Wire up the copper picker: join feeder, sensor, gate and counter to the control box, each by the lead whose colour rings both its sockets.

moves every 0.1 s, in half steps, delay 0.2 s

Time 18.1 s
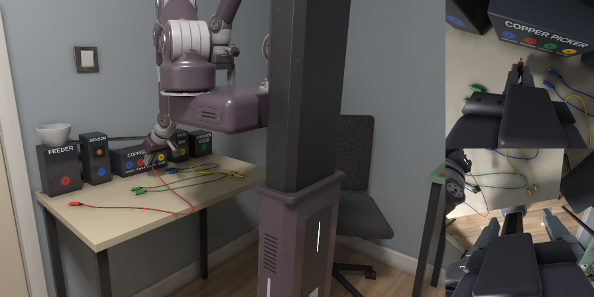C516 R498537552500600500572500569094e532426523 L429605555458581540569500573011e459492512

L485498517
L491498507
hold
hold
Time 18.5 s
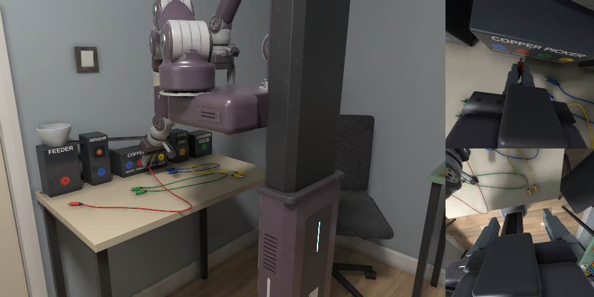C516 R498537552500600500572500569094e532426523 L424607561459581541571500570011e456495513

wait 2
L498498504
L493498508502502500500
L491498507
L494500506500500500500
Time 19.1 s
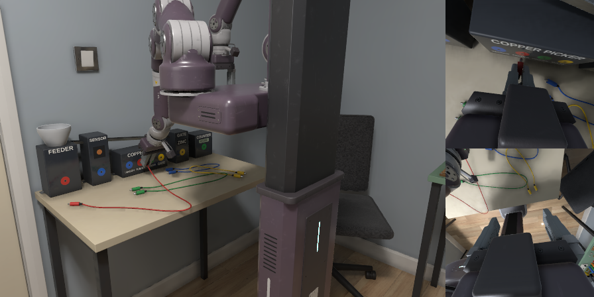C516 R498537552500600500572500569094e532426523 L424607562459581541571500570011e456496513

L491498507
L489496509
L487496513
L483496517
